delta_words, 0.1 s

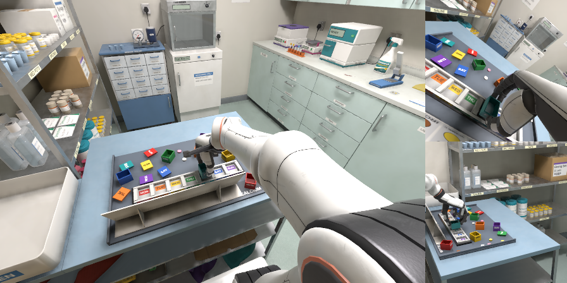R -26 555 517, 0 100 0, -34 0 94, 47, tips 21 31 176, 33 99 178, 9 100 178, -14 60 79, -31 60 72. Base. Camera 632, 0 64 77, 100 0 0

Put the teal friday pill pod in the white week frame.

R down 6 close 15t501512498i499494499m500494498r500500500l501500500 B500500500
